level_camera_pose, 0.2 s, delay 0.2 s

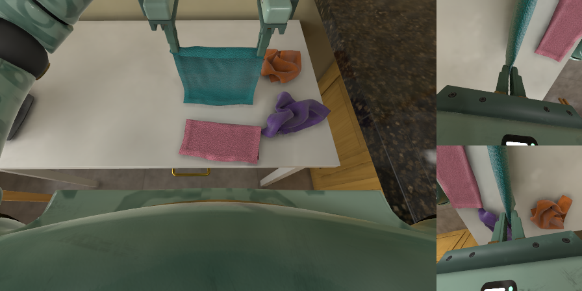R 113 305 391, 0 100 -1, 0 1 100, 9. L -115 303 400, 1 100 -1, -1 -1 -100, 5. Base. Head 0 69. Camera 1292, 0 93 36, 100 0 0
R528576348500600499500501600009 L471576350501600499499499400005 B500500500 E500500

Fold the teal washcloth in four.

R528597362500600500500500600005 L471597364501600500499500400005
